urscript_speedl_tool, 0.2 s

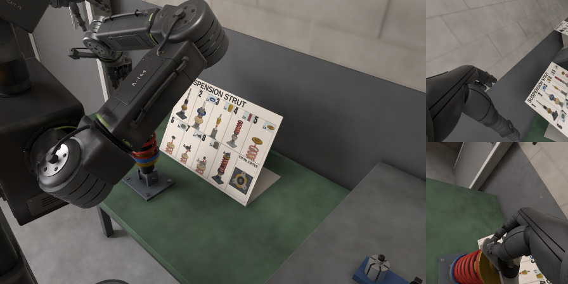R -264 470 897, 0 100 0, -2 0 100, 0, tips 13 31 104, 14 46 105, 6 36 59, -8 34 53, -18 33 48. L -377 373 1167, 59 81 -8, -81 57 -13, 81, tips 13 10 103, 18 -89 104, 3 -90 105, -11 -90 102, -24 -88 86. Base. Camera 835, 0 59 80, 100 0 0

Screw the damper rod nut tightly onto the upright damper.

speedl(in_tool([0.000, 0.004, 0.000, -0.02, 0.00, 0.04]), a=5) # right
rq_move(255) # right
set_thumb([0.000, 0.000, 0.000]) # right
set_index([0.000, 0.000, 0.000]) # right
set_middle([0.000, 0.000, -0.010]) # right
set_ring([0.000, 0.000, -0.005]) # right
set_little([0.003, 0.000, -0.007]) # right
speedl(in_tool([0.000, 0.000, 0.000, 0.00, 0.00, 0.00]), a=5) # left
rq_move(0) # left
set_thumb([0.000, 0.000, 0.000]) # left
set_index([0.000, 0.000, 0.000]) # left
set_middle([0.000, 0.000, 0.000]) # left
set_ring([0.000, 0.000, 0.000]) # left
set_little([0.000, 0.000, 0.000]) # left
set_base([0.000, 0.000, 0.00])
